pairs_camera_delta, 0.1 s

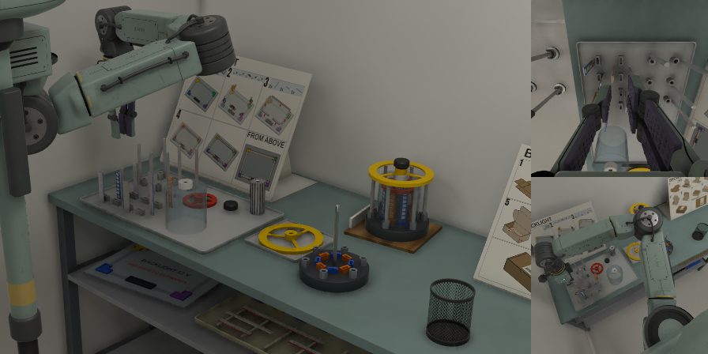R -331 -110 2028, -1 93 38, 66 -28 70, 20. Camera 827, 2 -93 -37

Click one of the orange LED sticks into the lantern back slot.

position x=-1 y=+17 z=-4 rotation rx=-0.1 ry=+0.0 rz=+0.1 grip=-11
